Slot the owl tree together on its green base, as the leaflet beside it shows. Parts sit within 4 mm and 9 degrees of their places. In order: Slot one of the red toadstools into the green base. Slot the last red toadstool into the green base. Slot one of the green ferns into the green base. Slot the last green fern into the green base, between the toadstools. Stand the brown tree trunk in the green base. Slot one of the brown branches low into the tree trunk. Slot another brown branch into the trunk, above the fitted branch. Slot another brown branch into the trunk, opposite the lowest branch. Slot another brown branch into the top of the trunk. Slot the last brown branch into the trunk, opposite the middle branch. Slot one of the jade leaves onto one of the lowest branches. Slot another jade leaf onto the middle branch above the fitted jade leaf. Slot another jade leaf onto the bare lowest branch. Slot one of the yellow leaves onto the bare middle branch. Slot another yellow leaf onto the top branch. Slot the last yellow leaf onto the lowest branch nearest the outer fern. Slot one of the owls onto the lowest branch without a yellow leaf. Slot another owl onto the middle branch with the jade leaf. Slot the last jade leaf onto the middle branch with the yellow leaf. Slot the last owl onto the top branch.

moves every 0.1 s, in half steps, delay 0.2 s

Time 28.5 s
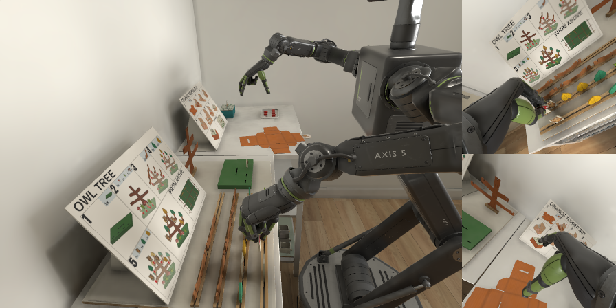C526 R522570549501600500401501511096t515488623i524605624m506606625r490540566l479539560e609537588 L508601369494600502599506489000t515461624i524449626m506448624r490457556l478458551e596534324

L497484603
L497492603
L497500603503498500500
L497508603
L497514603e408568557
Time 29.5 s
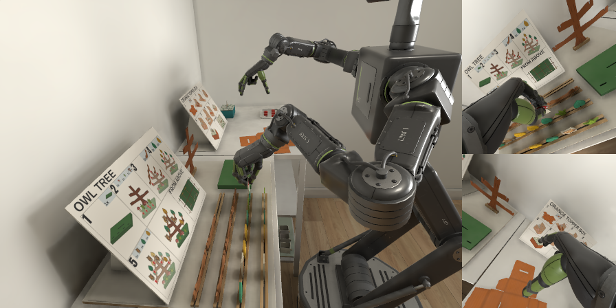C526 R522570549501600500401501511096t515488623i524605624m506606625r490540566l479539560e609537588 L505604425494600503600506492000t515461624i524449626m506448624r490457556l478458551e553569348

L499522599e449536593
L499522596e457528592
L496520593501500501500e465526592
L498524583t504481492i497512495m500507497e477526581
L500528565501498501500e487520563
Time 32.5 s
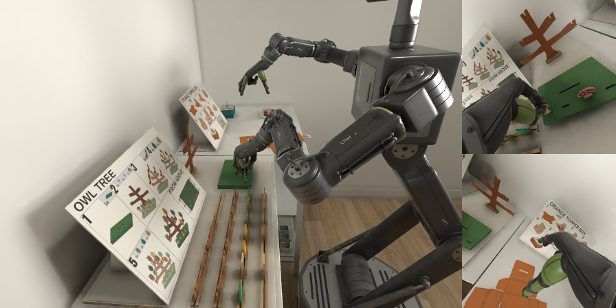C526 R522570549501600500401501511096t515488623i524605624m506606625r490540566l479539560e609537588 L504619461491600501600509503000t516461624i524449626m507448625r490457556l478458551e540584386

hold
hold
hold
hold
L501496499501506501500
L501496499501512501500
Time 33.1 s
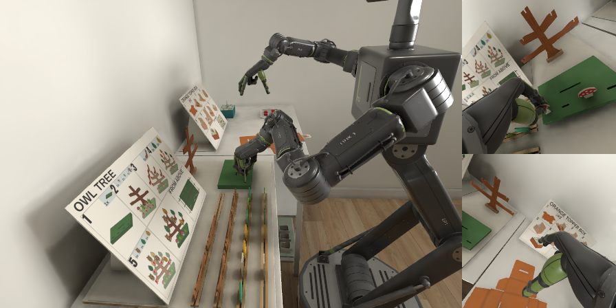C526 R522570549501600500401501511096t515488623i524605624m506606625r490540566l479539560e609537588 L504620461491600500599509504000t516461624i525449626m507447625r490457556l478458551e540585386

L503498497501512501500
L503498497503508503500
L503498497501504501500
L501498499
hold
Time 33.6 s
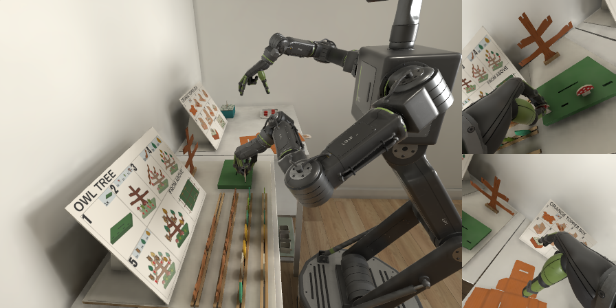C526 R522570549501600500401501511096t515488623i524605624m506606625r490540566l479539560e609537588 L504620461489599502599511496000t516461624i525449626m507447625r490457556l478458551e540584383

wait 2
L500500497501502501500
hold
L501502499503502500500
L501502499
L501504499
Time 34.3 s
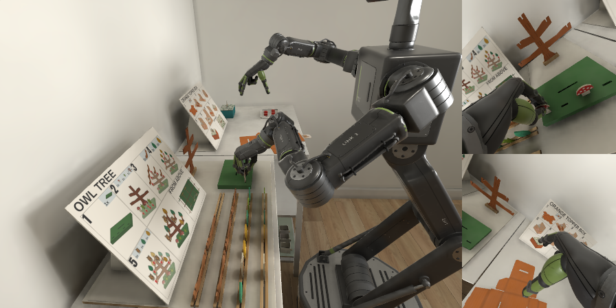C526 R522570549501600500401501511096t515488623i524605624m506606625r490540566l479539560e609537588 L504620461489599503599511495000t516461624i525449626m507447625r490457556l478458551e541584382

L501506499
L501508499
L503512497
L503514497
L501516499
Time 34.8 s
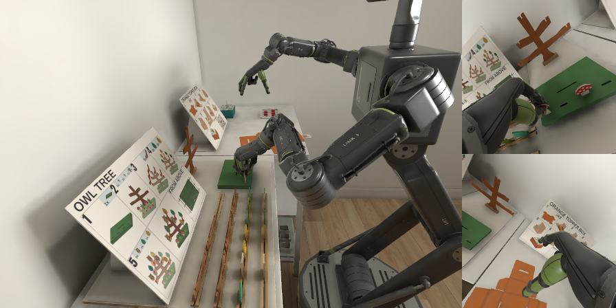C526 R522570549501600500401501511096t515488623i524605624m506606625r490540566l479539560e609537588 L504621461488599504599512495000t516461623i525449626m507447624r490457556l478458551e541585382

L501510499
L503508497
L503508497
L501506499
L501506499
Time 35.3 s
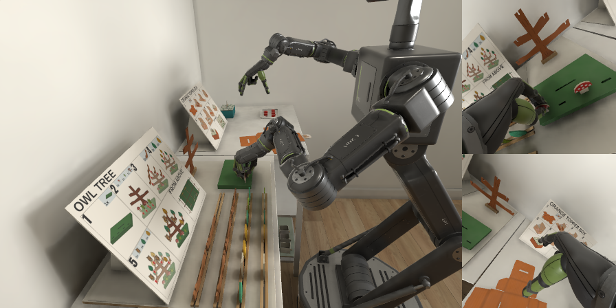C526 R522570549501600500401501511096t515488623i524605624m506606625r490540566l479539560e609537588 L504624461489599504599511494000t516461623i525449626m507447624r490457556l478458551e542586382

hold
hold
L501498499
hold
hold
L501500499
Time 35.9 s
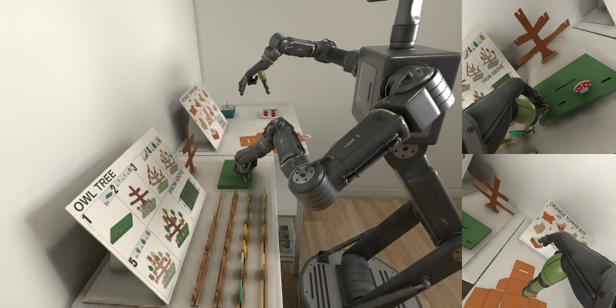C526 R522570549501600500401501511096t515488623i524605624m506606625r490540566l479539560e609537588 L504624461489599504599511495000t516461624i525449626m507447624r490457556l478458551e542586382

L501498499
hold
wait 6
L501502499t503485495i496511496m499506498
L501506499500502500500t501494498i498504498m500502499
Lt500501500i500499500m500499500
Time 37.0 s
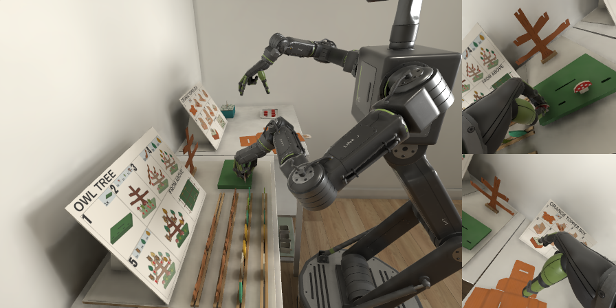C526 R522570549501600500401501511096t515488623i524605624m506606625r490540566l479539560e609537588 L504624461489599504599511494000t516461624i525449626m507448624r490457556l478458551e542586382

L502506496500498500500t501503500i501496500m500497500
Lt501504500i500497499m500494500
L502498496t500509500i502484499m500490500r500502503l500501501
L503478497t499510500i500483499m500491501r500502506l501502505
L503458497t499505500i500488500r500501505l500501504
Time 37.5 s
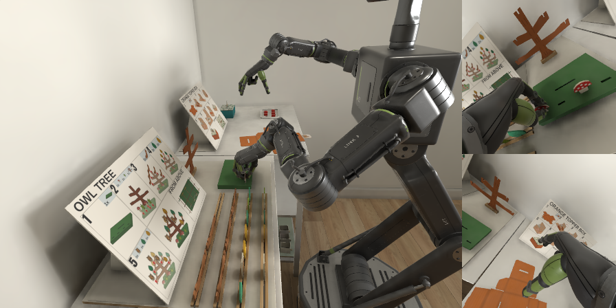C526 R522571549501600500401501511096t515488623i524605624m506606625r490540566l479539560e609537588 L504625461489599504599511495005t516466624i524448626m507444624r490457556l478458551e542586382

L506444492500502500500t499500500i499497500r500500503l500501503
L512440481499502499500r500500502l501502503
L527456453497502497500t500498500r500500502l501502503e499476460
L544482427497504494500
L550494416497506494500r500500502
